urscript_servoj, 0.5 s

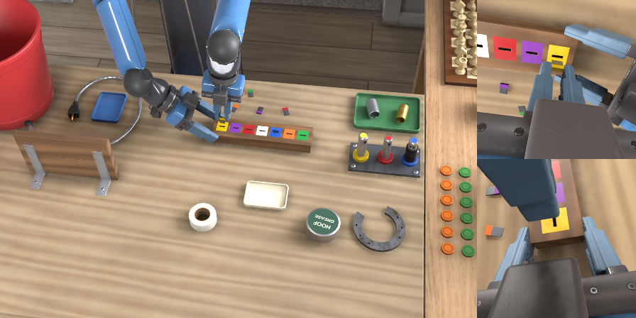R joints -22 22 41 62 -50 -96, 512 123 26, 13 78 -61, 99 -16 0, 60. L joints -7 13 80 5 -93 -3, 511 148 75, -1 -8 -100, -17 -98 8, 14. Torso joints 799. Camera 1647 278 1338, -62 -6 -79, -2 100 -5
servoj([-0.3889, 0.3843, 0.7123, 1.0866, -0.8647, -1.6688]) # right
rq_move(93) # right
servoj([-0.1142, 0.2276, 1.3958, 0.0800, -1.6290, -0.0505]) # left
rq_move(218) # left
set_torso([0.799])

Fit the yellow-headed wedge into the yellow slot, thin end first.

servoj([-0.3908, 0.3873, 0.7001, 1.0860, -0.8591, -1.6733]) # right
rq_move(120) # right
servoj([-0.1174, 0.2282, 1.3770, 0.0867, -1.6008, -0.0497]) # left
rq_move(222) # left
